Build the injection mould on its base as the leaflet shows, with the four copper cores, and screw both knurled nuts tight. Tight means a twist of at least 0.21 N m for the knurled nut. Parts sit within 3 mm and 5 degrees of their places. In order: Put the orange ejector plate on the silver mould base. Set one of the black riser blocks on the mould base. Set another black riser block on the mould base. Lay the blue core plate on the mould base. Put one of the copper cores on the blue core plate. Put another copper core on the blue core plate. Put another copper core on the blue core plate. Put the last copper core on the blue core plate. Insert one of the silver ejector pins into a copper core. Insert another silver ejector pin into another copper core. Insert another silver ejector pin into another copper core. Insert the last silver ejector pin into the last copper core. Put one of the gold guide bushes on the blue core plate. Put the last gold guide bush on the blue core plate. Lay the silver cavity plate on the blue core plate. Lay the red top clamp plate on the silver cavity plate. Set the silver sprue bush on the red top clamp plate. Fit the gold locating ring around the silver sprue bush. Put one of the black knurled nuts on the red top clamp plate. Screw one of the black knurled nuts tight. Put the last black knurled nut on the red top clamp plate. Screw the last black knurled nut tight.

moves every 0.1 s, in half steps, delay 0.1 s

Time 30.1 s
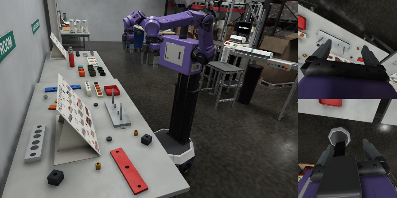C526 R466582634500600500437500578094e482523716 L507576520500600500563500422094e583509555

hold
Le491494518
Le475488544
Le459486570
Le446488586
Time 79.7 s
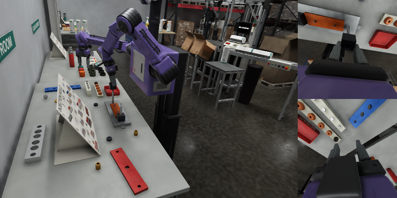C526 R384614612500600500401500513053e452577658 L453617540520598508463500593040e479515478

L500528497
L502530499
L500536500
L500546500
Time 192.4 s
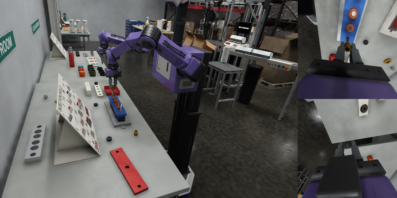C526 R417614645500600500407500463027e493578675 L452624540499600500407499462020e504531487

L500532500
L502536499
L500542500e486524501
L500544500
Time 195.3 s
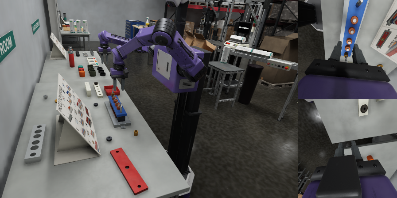C526 R417614645500600500407500463027e493578675 L465615515499600501407500463036e519522466

L580510364e598502398
L578516362e601512403
L578520362e607522406
L577526364499502498500e611532411
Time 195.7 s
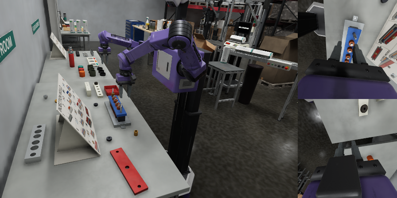C526 R417614645500600500407500463027e493578675 L478617492499600501407500462036e537522446

L576532367e613542417
L575542371e609552425
L571552379e604560435
L559562405e577558449
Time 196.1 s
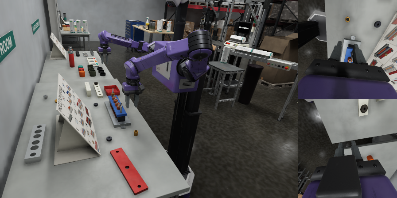C526 R417614645500600500407500463027e493578675 L488621474499600501407500463036e551527436

L544570430e546550465
L527580460e506542476
L513584479e480534485
L505576491e470526491
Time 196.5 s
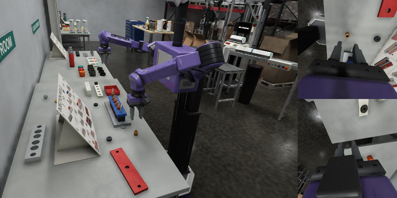C526 R417614645500600500407500463027e493578675 L495631463500600501407500463036e560535429

L502562496499500498500e469520494
L502542499
L502528499
L502518499
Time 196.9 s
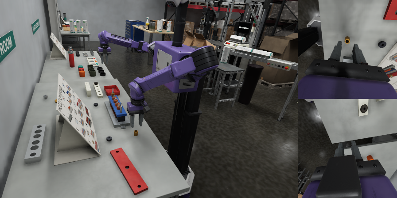C526 R417614645500600500407500463027e493578675 L495641463501600500407501463036e555539428

L500514500
hold
hold
hold
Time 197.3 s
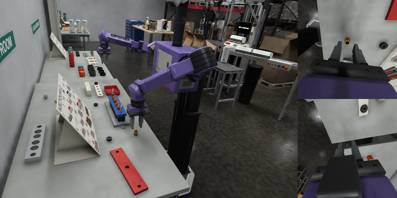C526 R417614645500600500407500463027e493578675 L495643463501600500407501463036e554540428

hold
L501516502
L501534502500500503500
L501548502
L500550500
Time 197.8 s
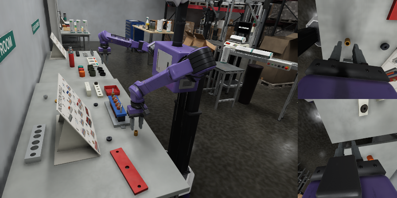C526 R417614645500600500407500463027e493578675 L495647463500600500407500463036e552541428

L500542500
L500532500
L500522500
L500516500
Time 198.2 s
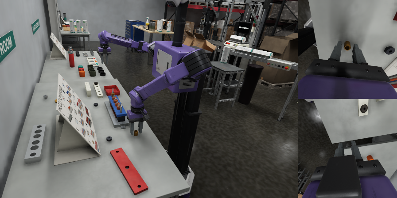C526 R417614645500600500407500463027e493578675 L495652463500600500407500463036e549542428

hold
hold
L500502500
hold
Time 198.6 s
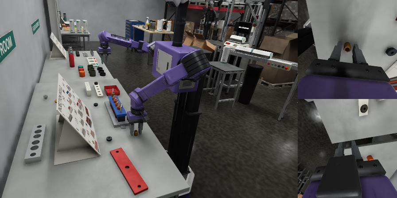C526 R417614645500600500407500463027e493578675 L495654463500600500407500463036e548543428

hold
L500500500500500500464
hold
hold
hold
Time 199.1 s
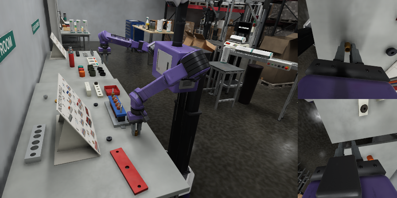C526 R417614645500600500407500463027e493578675 L495654463500600500407500463020e548543428

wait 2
L500484500e513498497
L498464504e520490499
L490434513e524474504
L481410524e517460514
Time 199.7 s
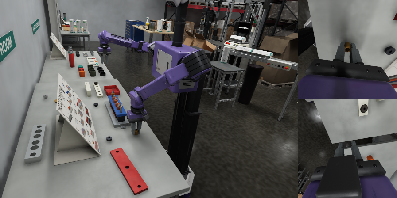C526 R417614645500600500407500463027e493578675 L495651463499600500407499463020e549543428

L468392537e505446525
L458384550e491440533
L447384562e476440540
L442388568e466442546
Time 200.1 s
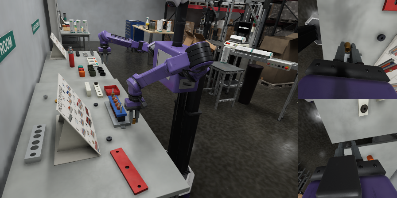C526 R417614645500600500407500463027e493578675 L489633470499600500407499463020e550534432

L436392574e455444553
L433400579502498499500e449448558
L431416580e442456558
L436436579e441468557
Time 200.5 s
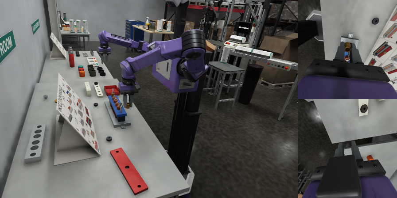C526 R417614645500600500407500463027e493578675 L479617481500600499407500463020e543525441

L447470565
L461502548
L478524526
L487530513
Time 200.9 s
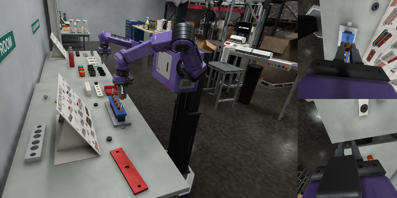C526 R417614646500600500407500463027e493578675 L472615489500600500407500462020e534523447

L495526504
L498520501
L500516500
L501512502
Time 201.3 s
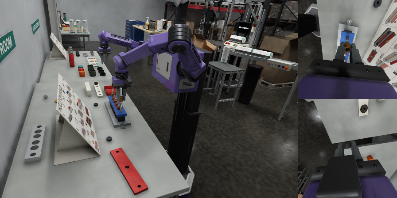C526 R417614645500600500407500463027e493578675 L471619490500600500407500462020e532524447

hold
hold
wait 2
L500508500
L500518500498500501500
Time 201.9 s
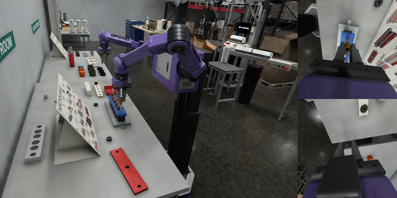C526 R417614645500600500407500463027e493578675 L471619490500600500407500462020e532525447

L500530500
L500538500
L500536500
L500532500
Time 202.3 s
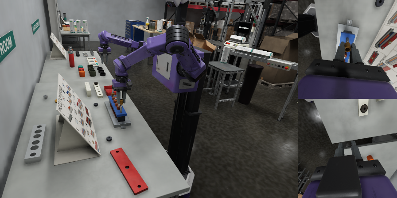C526 R417614645500600500407500463027e493578675 L471624490500600499407499462020e530526448

L500532500
L500534500e483518496
L500542500
L502544499
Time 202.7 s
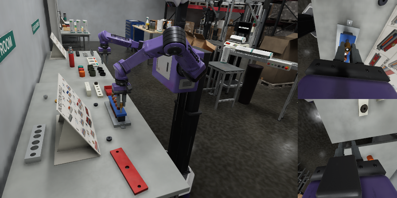C526 R417614645500600500407500463027e493578675 L471629490500600499407499462020e527528448

L500540500
L502530499
L502522499
L502516499
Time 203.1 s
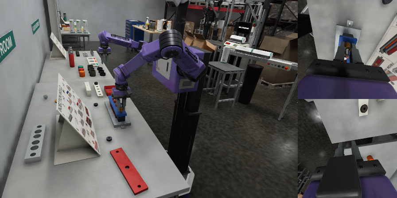C526 R417614645500600500407500463027e493578675 L471634490500600500407499462020e525530448

hold
L500506500
hold
hold
R494488487500504500540 L500502500500500500515
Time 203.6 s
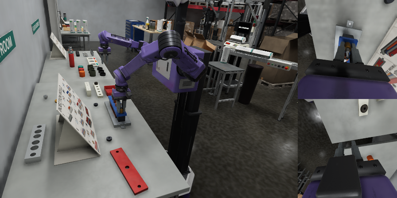C526 R417614645500600500407500463027e493578675 L471636490499600500407499462020e524531448

R490474472500508500540 L500500500
R482452450500520500529 L500484500
R475434432500530500500 L502462496
R472424419500540500500 L508444485
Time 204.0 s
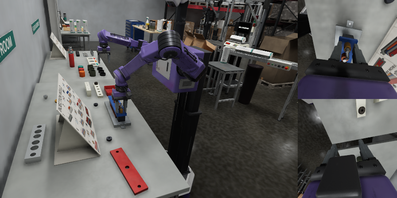C526 R415610641500600500405500468076e489572674 L471636490499600499407499462035e525530448

R472420416500546500500 L516434469
R472422416500550500500 L531434438e581486454
R473424421500550500500 L546440408
R473426421500550500500 L558448382
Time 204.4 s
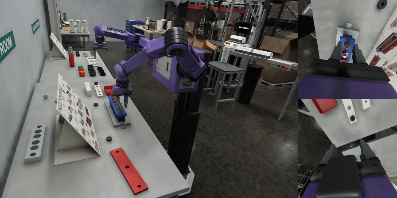C526 R411600630500600500401500488076e483561670 L473627487499600500407499462035e531527445

R473426421500550500500 L565458368
R472424419498552501500 L570466362e638536435
R471422418498550501500 L571472360500500497500e638550441
R472424422498546501500 L571476360e636564447
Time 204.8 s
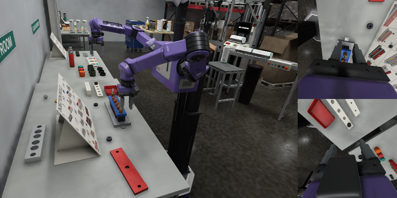C526 R407587617501600500402501518076e476544660 L483619465498600500407499462035e557531432

R474430428500538500500 L571480360e632578456
R480444441500528500500 L570484359e626612458
R486458455498518501500 L572488358e617652463
R489472468498510501500 L570490359e604688471
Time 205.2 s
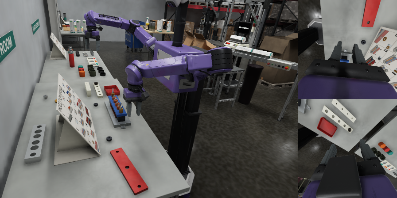C526 R403577606501600500407501537076e472535650 L494616444499600501407499462035e577546425

R492480478498506501500 L570492362
R494488487 L566496370e557654502
L561498382e540604511
L550500407
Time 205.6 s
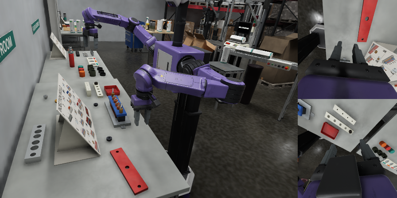C526 R402573603501600500409501541076e471533648 L503614424498600501407499463035e588572424

L539498431
L527498451
L519498466e511500504
L511500478e507494502
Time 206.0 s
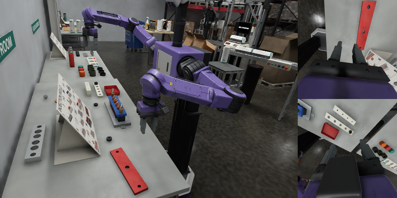C526 R402573603500600500409500541076e471533647 L509614413499600500407499462035e591577425

R500500500 Le500494500
hold
hold
hold
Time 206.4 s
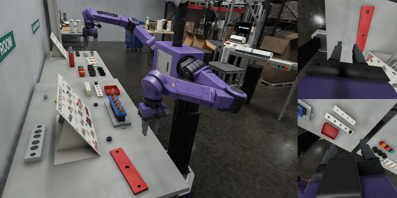C526 R402573603500600500409500541076e471533647 L510614411500600500407500462035e591576426

hold
B501500504
B504500515
B508500532
R498500494 L502502496 B511500548
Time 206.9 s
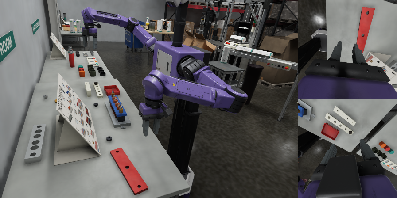C526 R400573599500600499408500538076e466533643 L513613410500600500408500460035e595576426

B514501561
L503502495 B517501570
R501498494 B518501574
L503500500 B518501573
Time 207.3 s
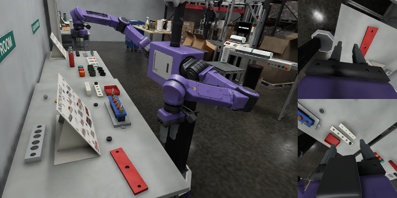C526 R391573571500600500403501524076e451533628 L531614402500600500415500447035e608577431

R500500500 B517501569
B515501560
B512501548
L498498501 B508500532
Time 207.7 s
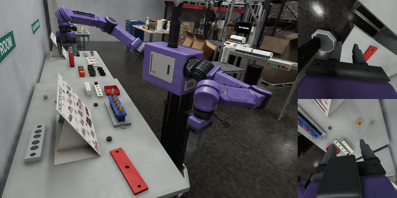C526 R385573534501600500400501505076e433533602 L556614396500600500427500431035e626577439

R501500507 B504500515
B508500510
R499500508 L497498503 B520500521
L496500498 B535501539
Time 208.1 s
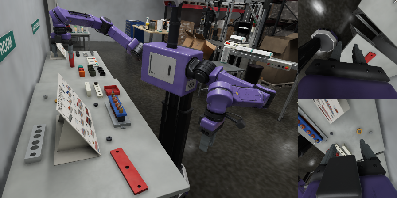C526 R385573522500600500400500498076e428533592 L564614395500600500432500427035e631577442

R493506485 L495508488 B548502554
R496506480 B557503564
R500502487 L502506493503500500500 B561504567
B560504566
